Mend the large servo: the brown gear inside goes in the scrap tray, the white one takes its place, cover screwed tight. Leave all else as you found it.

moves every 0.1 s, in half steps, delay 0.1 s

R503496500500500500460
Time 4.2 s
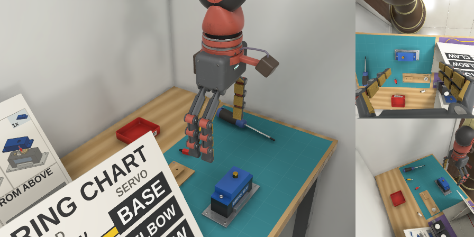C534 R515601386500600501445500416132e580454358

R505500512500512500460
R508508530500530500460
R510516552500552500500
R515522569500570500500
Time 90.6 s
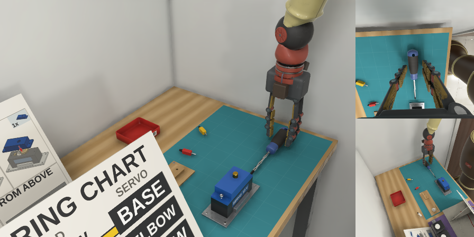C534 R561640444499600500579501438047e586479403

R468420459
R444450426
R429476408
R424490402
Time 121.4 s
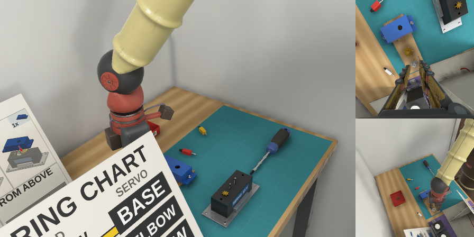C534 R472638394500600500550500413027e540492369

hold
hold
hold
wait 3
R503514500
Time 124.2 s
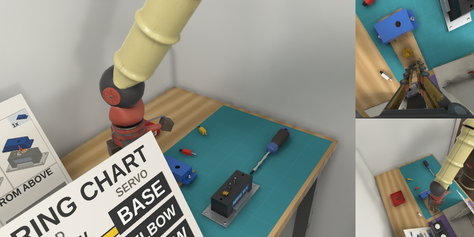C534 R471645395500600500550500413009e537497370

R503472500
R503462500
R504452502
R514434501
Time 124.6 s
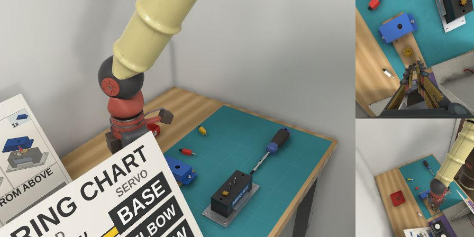C534 R472640395500600500550500413009e539493370

R531424499
R560442499500490500500
R585472498499480498500
R604492498499476498500
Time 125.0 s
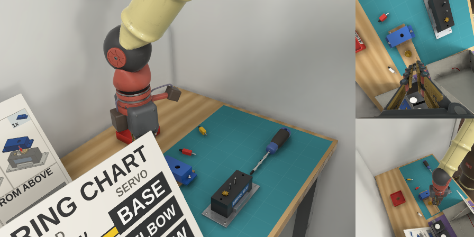C534 R478627395499600501552501415009e547482368

R608496499500478500500
R607498498500480497500
R601496498500480497500
R588496498500480497500
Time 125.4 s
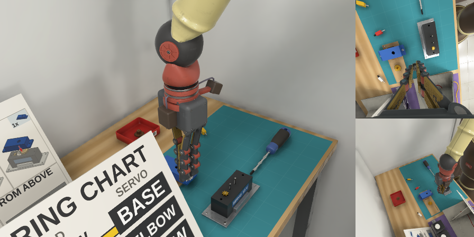C534 R500626394499600500566501425009e559473368

R578498499499480498500
R565502499500486500500
R552508500500492500500
R531514499
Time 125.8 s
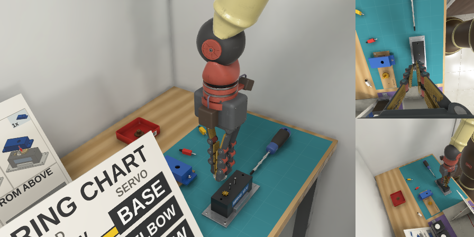C534 R517626394499600500575500434009e567468368

R514518501
R506514500
hold
hold
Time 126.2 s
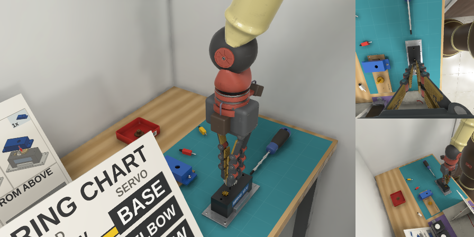C534 R521630394500600500576500435009e567470369

hold
hold
hold
hold
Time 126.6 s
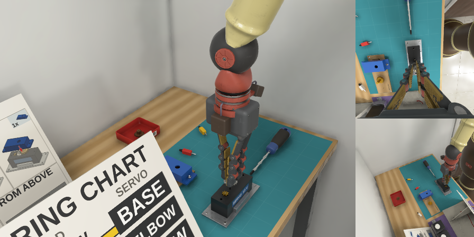C534 R521630394500600500576500435009e567470369

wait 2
R503498500
R501500502
R501502502
hold
R503502500
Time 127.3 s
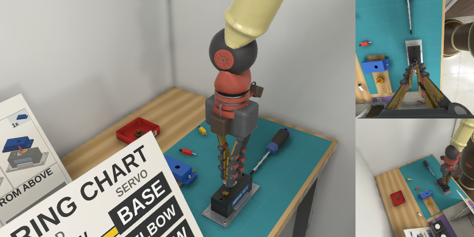C534 R521631394500600500576500435009e566470369

R503504500
R503506500
R503506500
R503506500
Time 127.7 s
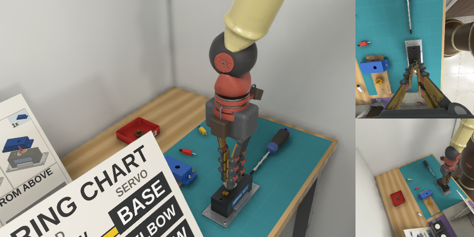C534 R521632394500600500576500435009e566471370

R501506502
R501506502
R503508500
hold
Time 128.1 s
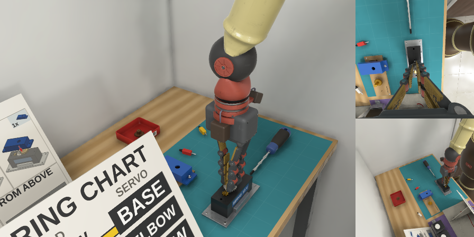C534 R521634394500600500576500435009e564472371

hold
hold
R503496500500500500516
hold
hold
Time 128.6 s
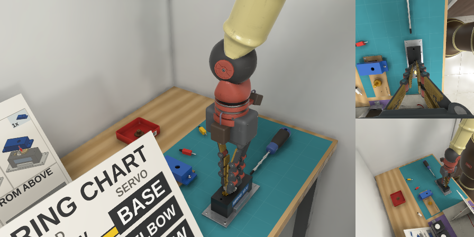C534 R521635394500600500576500435009e564473371

hold
hold
hold
hold
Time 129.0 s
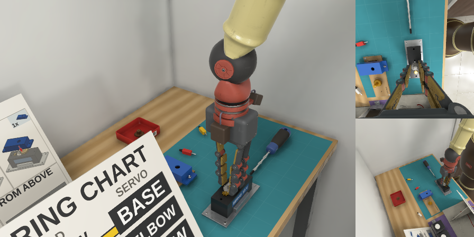C534 R521635394500600500576500435025e564473371

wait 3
R501490502
R501482502
R503472500
R500468500
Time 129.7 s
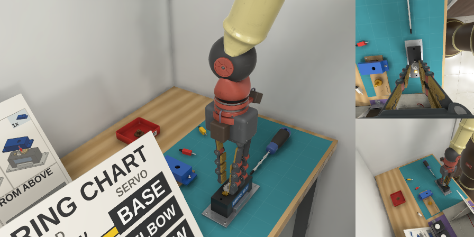C534 R521634394500600500576500435025e565472370

R484470506
R467480510
R436490518500498500500
R413496522500496500500
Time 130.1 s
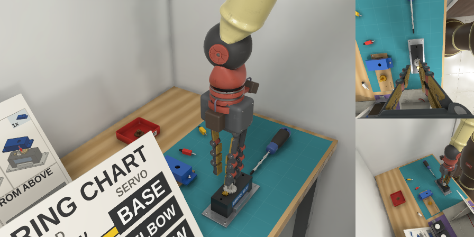C534 R517628395500600500576500435025e566470369

R399496527500496500500
R397498525
R405496524501496502500
R416498522
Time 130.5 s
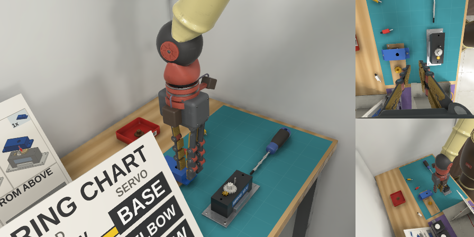C534 R496628400501600500578499437025e555477371

R432508519500498503500
R449520515
R472530508
R491532502
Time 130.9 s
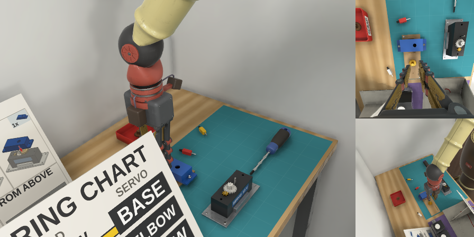C534 R480631404501600500579499439025e547486374

R504520499
hold
hold
hold
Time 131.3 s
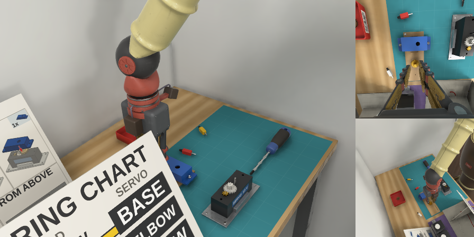C534 R479636404500600500579500439025e544489374

hold
hold
hold
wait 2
R503514500
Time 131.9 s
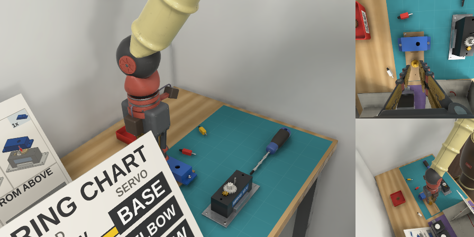C534 R479636404500600500579500439025e545489374

R503530500
R503534500
R501524502
R503512500
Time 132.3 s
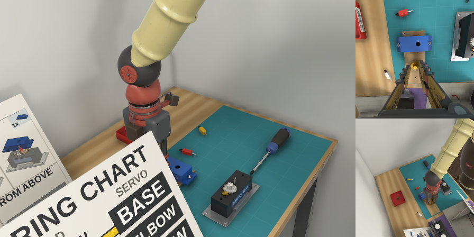C534 R479641404500600500579500439025e542493375

hold
hold
R503496500500500500475
hold
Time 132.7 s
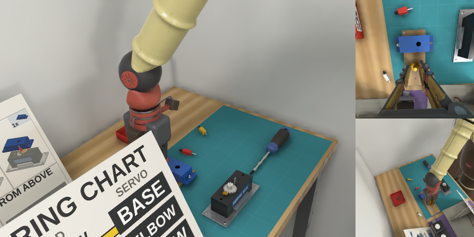C534 R479643404500600500579500439025e542494376

hold
hold
hold
hold
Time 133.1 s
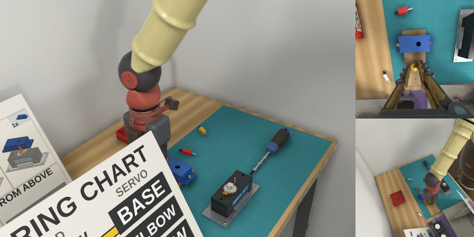C534 R479643404500600500579500439023e542494376

hold
hold
hold
hold
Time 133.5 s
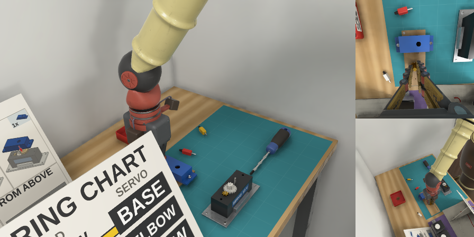C534 R479643404500600500579500439010e542494376

hold
hold
R503490500
R503484500
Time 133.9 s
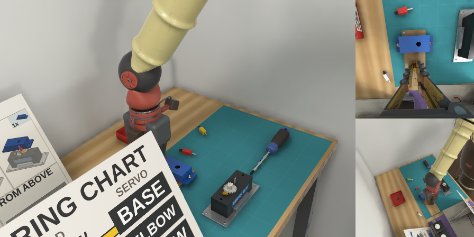C534 R479643404500600500579500439010e542494376

R503478500
R503472500
R501460502
R506446500
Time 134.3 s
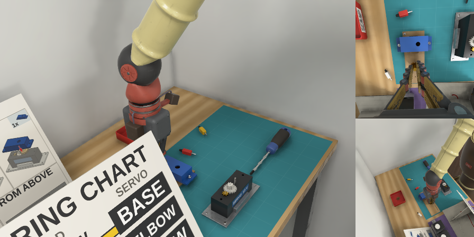C534 R479638404500600500579500439009e543491375

R521432497
R543426495500502500500
R579446490499506498500
R609476485499510498500
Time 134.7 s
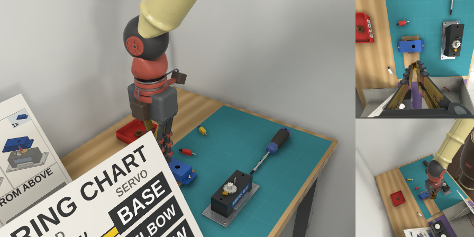C534 R485625404499600501578501438009e550481373

R616496484499512498500
R609498485499510498500
R599498486500510497500
R587498488500508497500
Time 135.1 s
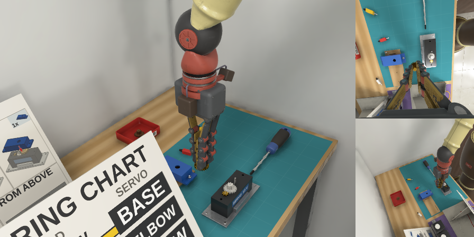C534 R509624400499600500573500432009e563471371

R573500490500506500500
R559504492499504498500
R539512496
R520518499502502499500
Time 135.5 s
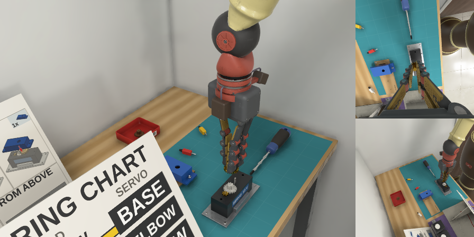C534 R523625398500600500570500429009e571467370

R507512499
R503502500500500500500
R503496500
hold
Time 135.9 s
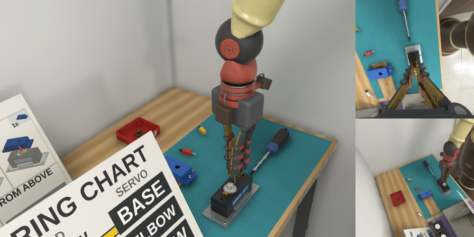C534 R524628398500600500570500428009e570468370

hold
hold
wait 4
R501498502
R500500500
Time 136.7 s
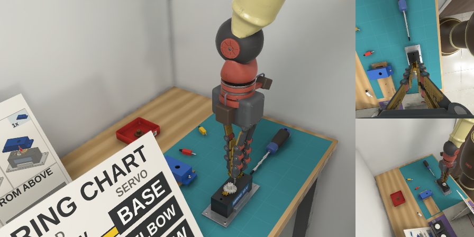C534 R525628398500600500570500428009e570468370

R502502499
R503502500
R503502500
R503504500
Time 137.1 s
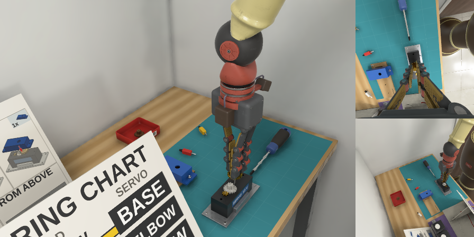C534 R524629398500600500570500428009e569469371

R503506500
R503496500
hold
hold
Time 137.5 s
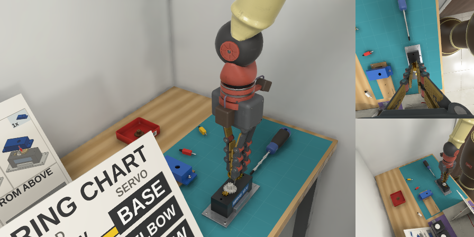C534 R524629398500600500570500428009e569469371

hold
hold
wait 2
R503494503
hold
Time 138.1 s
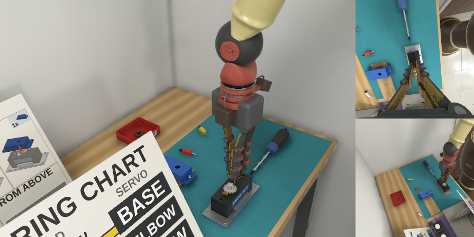C534 R524629398500600500570500428009e569469371

hold
R503498500
R503502500
R503504500
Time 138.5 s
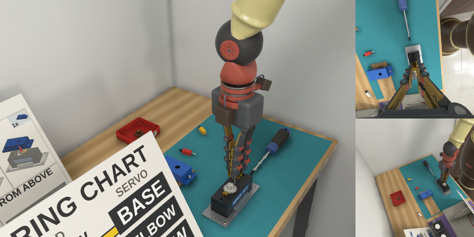C534 R524629398500600500570500428009e570469371

R503496500
hold
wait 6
R500494500
hold
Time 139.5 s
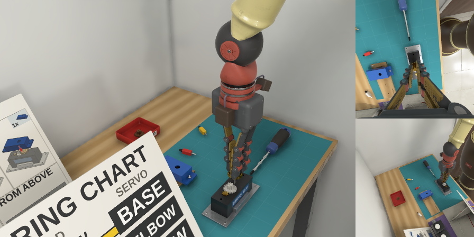C534 R524629398500600500570500428009e569469371

R500496500
R503500500
R503502500
R503504500
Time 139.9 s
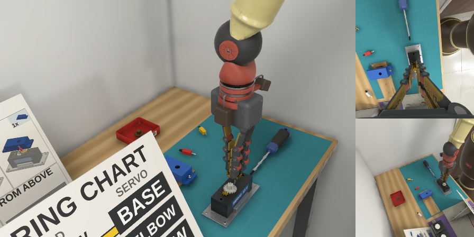C534 R524629398500600500570500428009e569469371

R503508500
R503496500
hold
hold
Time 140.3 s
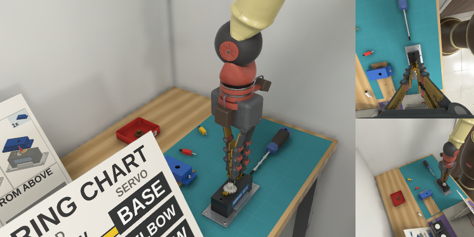C534 R524629398500600500570500428009e569469371

hold
hold
hold
hold
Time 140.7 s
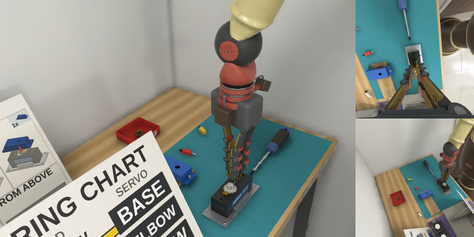C534 R524629398500600500570500428009e569469371

R504494499
R506492498
R504496499
R503500500
R503504500
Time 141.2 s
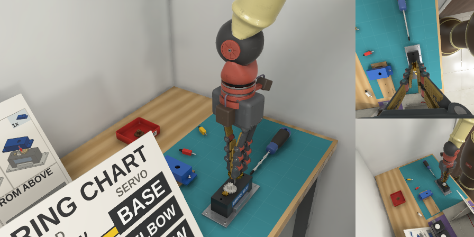C534 R525628398500600500570500428009e570468371

R503504500
R503496500
hold
hold
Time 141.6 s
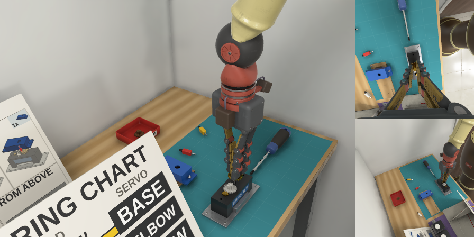C534 R525629398500600500570500428009e569469371

hold
hold
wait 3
R500494500
hold
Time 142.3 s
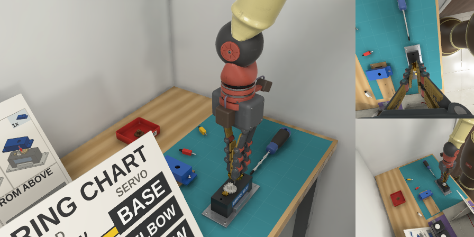C534 R525629398500600500570500428009e569469371

hold
R503500500
R503504500
R503504500
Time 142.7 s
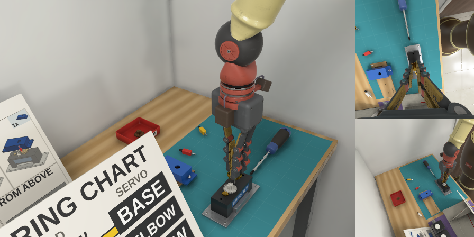C534 R524629398500600500570500428009e569469371

R503496500
hold
hold
hold
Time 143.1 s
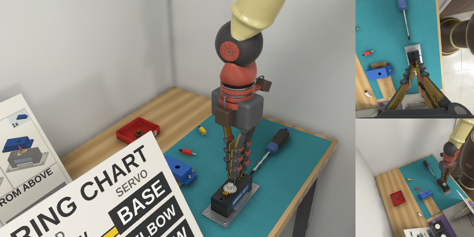C534 R524629398500600500570500428009e569469371

hold
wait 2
R504496502
R505492503
R505494503
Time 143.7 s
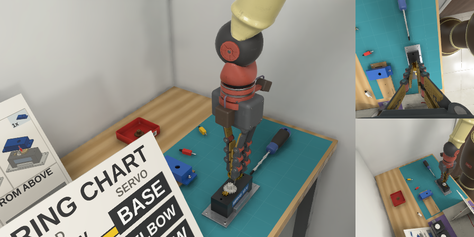C534 R525629398500600500570500428009e569469371

R504498502
R503502500
R503504500
R503504500
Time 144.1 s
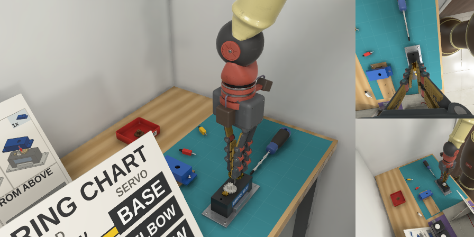C534 R525629398500600500570500428009e570469371

R503506500
R504506502
R504506502
R504504502
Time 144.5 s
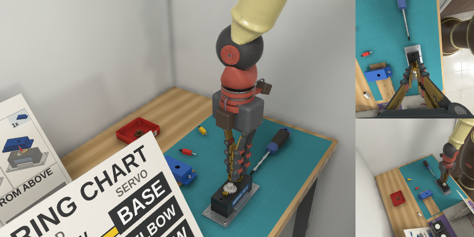C534 R525631398500600500570500428009e569470372

R503506500
R503506500
R503506500
hold
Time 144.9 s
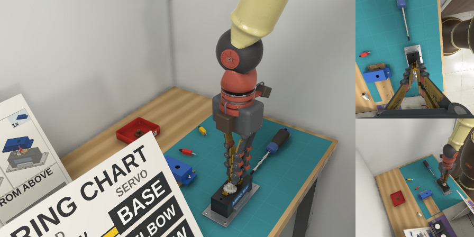C534 R525633398500600500570500428009e568471372

hold
hold
R504498502500500500516
hold
hold
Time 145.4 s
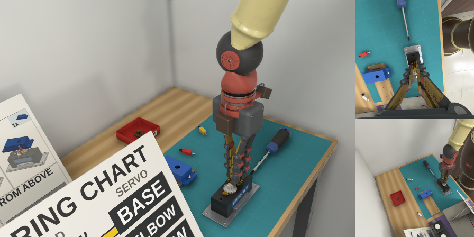C534 R525633398500600500570500428009e567471372

hold
hold
hold
R502496499
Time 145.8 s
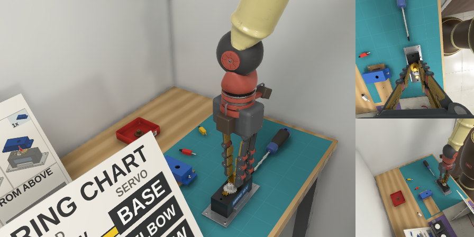C534 R525633398500600500570500428025e567472372

hold
hold
hold
R501488502
R501480502
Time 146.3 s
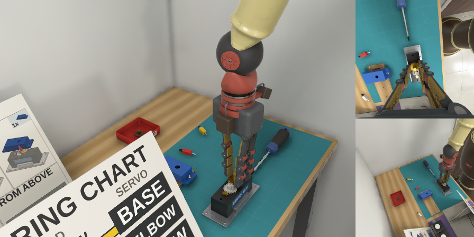C534 R525633398500600500570500428025e567472372

R503472500
R503470500
R488468508
R476474515500504500533
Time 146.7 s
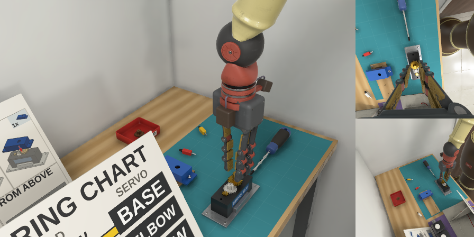C534 R525628398500600500570500428025e570468371

R475484517500520500500
R476494515500540500500
R466496522500562500500
R450496530500580500500
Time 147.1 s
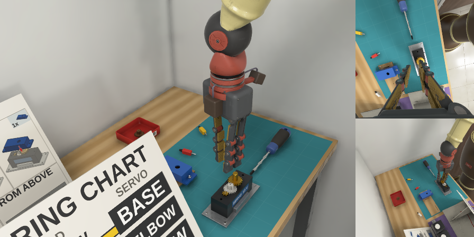C534 R519625401500600500558500418026e569468371

R433496539500592500500
R424498544501596502500
R426496543501594502500
R438496535501590502500
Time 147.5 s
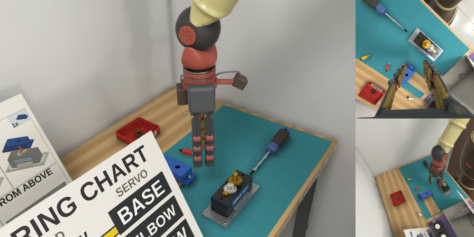C534 R505625409500600500496500400056e562474375

R457496527501576502500
R475502517501556502500
R476514515501532502500
R475530517
